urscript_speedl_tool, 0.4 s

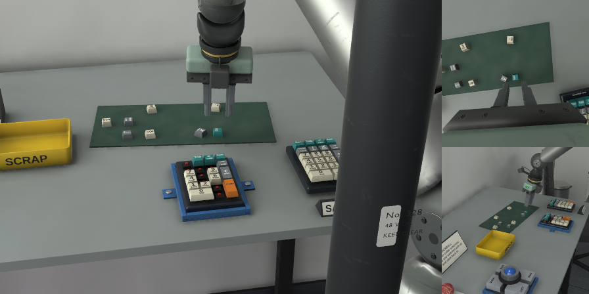R -4 582 1108, -2 98 19, 100 2 0, 26. Camera 647, 0 51 86, 100 0 0

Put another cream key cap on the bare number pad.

speedl(in_tool([0.197, -0.012, 0.055, -0.08, -0.23, 0.24]), a=5)
rq_move(195)
